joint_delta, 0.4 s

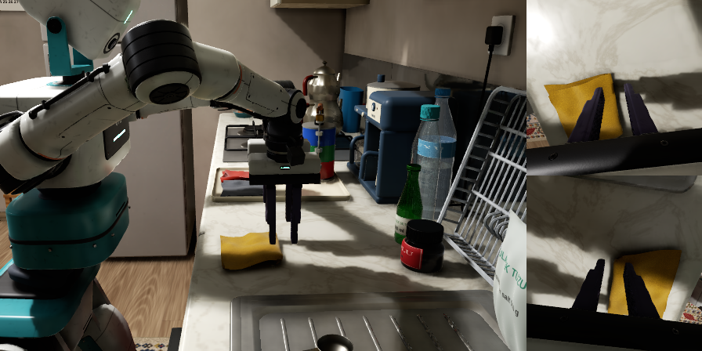R joints 123 25 -124 96 -58 67 146, 475 -111 60, 1 8 -100, -100 1 -1, 30. L joints 96 13 -87 83 96 -92 -20, 474 4 59, 1 -5 -100, 100 -2 1, 32. Torso joints 333. Base. Camera 389 -973 446, 5 96 -29, 100 -5 0

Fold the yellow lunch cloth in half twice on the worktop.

R526569507550493488471504 L509507516519505502519502 B500500500
